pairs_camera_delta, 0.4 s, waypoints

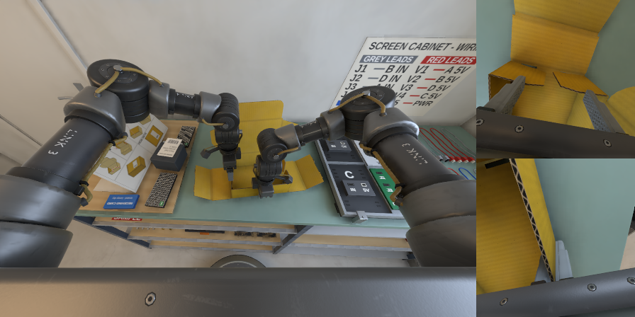R 97 148 678, 0 61 79, 12 79 -61, 3. L -36 41 669, -1 60 80, -11 -80 59, 90. Base. Head 0 52. Camera 646, 0 -62 -79

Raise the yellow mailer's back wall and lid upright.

R: position x=+0 y=+6 z=+9 rotation rx=-0.7 ry=+0.3 rz=-0.2 grip=-3 | L: position x=+2 y=+12 z=+4 rotation rx=-1.8 ry=+0.4 rz=+0.1 grip=-29 | base forward=+0 left=+0 turn_left=+0.0
